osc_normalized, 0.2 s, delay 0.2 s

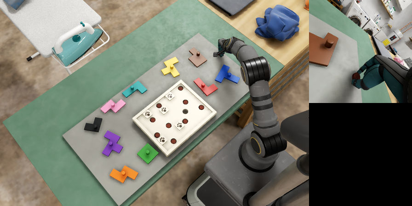R 526 -294 26, 0 0 -100, 82 -58 0, 10, tips 13 22 105, 13 53 106, 5 36 62. Base. Camera 4 559 1323, 36 -29 -89, -66 -75 -3

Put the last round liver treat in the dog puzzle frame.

[-0.004, 0.008, 0.053, 0.000, 0.000, 0.000, 1.00, 0.000, 0.008, -0.002, 0.000, 0.000, 0.000, 0.000, 0.001, -0.010, 0.000, 0.000, 0.000]
